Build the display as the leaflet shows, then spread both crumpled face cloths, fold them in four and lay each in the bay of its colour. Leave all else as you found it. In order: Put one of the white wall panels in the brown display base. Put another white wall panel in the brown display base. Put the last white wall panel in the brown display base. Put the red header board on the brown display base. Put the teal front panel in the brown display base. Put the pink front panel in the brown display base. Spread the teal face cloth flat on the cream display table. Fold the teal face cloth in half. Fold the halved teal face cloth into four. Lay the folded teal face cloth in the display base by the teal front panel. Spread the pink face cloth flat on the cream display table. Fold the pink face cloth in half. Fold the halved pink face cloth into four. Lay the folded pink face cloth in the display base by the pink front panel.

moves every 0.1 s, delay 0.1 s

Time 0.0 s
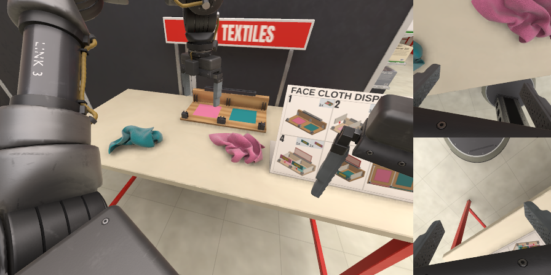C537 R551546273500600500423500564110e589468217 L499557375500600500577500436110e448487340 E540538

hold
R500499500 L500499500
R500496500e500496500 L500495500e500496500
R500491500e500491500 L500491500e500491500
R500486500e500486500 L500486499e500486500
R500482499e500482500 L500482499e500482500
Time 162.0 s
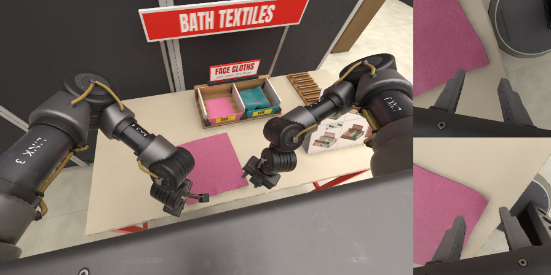C558 R545663303485599504578515439046e603569335 L483663285506599510465512407046e440566316 E488558

R501499500503491498500 L499499498502508500500
hold
hold
hold
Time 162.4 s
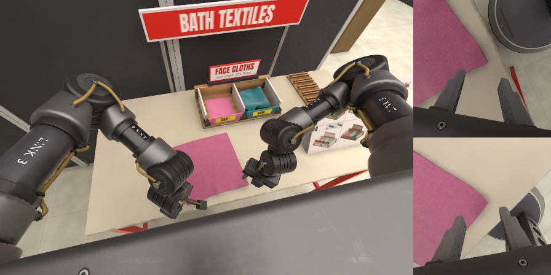C558 R546663303487599507587514453046e600571336 L483663284507599513452515413046e441566316 E488558

R497508501 L506508502e500511497
R494517502500500499500 L510517504499499501500e497524494
R493524502 L510523504e496529492
R493525502 L508524504
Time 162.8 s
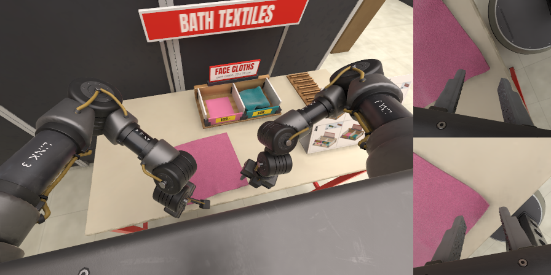C558 R544667303488599507587514453046e599573336 L485667285506599512453513413046e440571315 E488558

R495523502 L505524504
R497520502 L503521503e493522491
R499513501 L500513501e493515494
Le496507497
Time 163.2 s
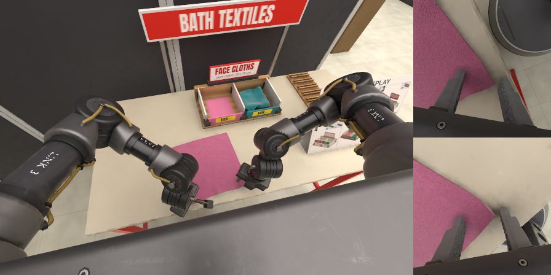C558 R542675304488599506587513453046e598580333 L487675287506599512453513413046e438580312 E488558

hold
hold
R499503500500500501460 L500502500500500500460
R499503500500500501460 L500502500501500500460
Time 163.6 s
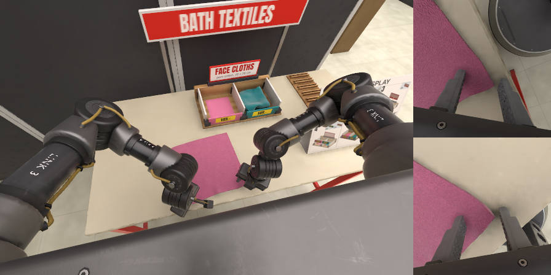C558 R542676304489599506587513453046e598581333 L487676287506599512453513413045e437581312 E488558

R498502500501501501460 L500502500501500500460
R499502500500501501490 L500502502501500500461
R499502501500500501493
R501501500500500500495 L499500500500500500500
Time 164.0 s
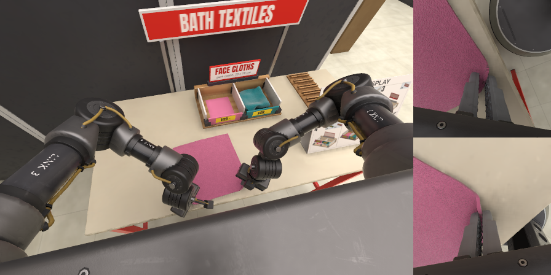C558 R542676304488599507587513452004e598581333 L487676287506599512453514413010e438582312 E488558

hold
hold
hold
hold
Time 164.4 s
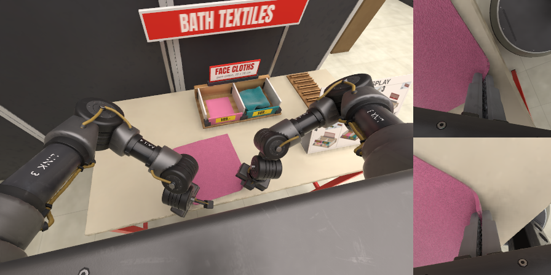C558 R542676304488599507587514452003e599581333 L487676287506599513453514413003e438582311 E488558

hold
hold
R500489505496506502500 L497489505498494497500
R498477511493512504500 L496476511496487493500
R495465518490517506500 L495465518495481489500
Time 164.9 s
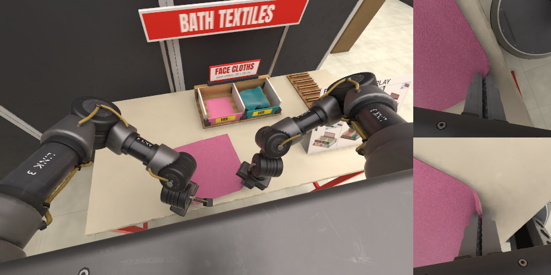C558 R542674305486599504584514447003e600580333 L487674288508599512458514410003e436581312 E488558

R493459522488520506500e520460504 L494460522494478488500
R491459529487523505500e515459504 L492461528492476488500
R489464534487523503500e509465504 L490466534490476490500
R487473541488522501500e498472506 L488473541489476492500
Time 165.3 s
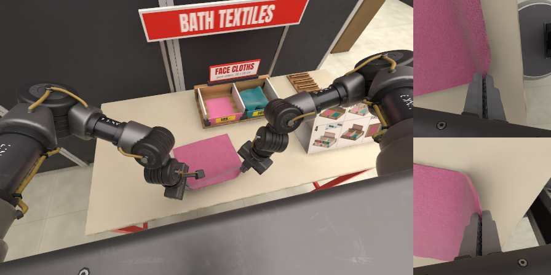C558 R539660313479598495568511427003e607566334 L485660296519598508485511402003e418570313 E488558

R486481546490521499500 L487481546488478494500
R486491547492518497500 L486491547488481496500
R485498546493516497500 L486498547488484498500
R486508543494512497500 L487508542490488498500e497499499
